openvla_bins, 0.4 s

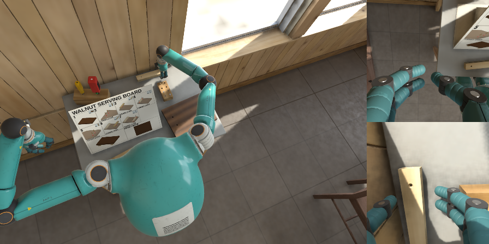R -138 -308 1539, -11 30 95, 37 90 -24, 58, tips 0 -57 145, 12 18 148, -12 19 148. L -591 107 1035, -10 37 92, 92 -32 22, 8, tips 0 13 146, 12 -12 147, -12 -12 147. Base. Camera 1359, 9 -38 -92

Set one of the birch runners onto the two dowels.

126 132 138 128 128 128 111 128 128 128 128 125 128 128 126 128 128 128 128 128 128 128 17 128 128 128 128 128 128 128 128 128 128 128 128
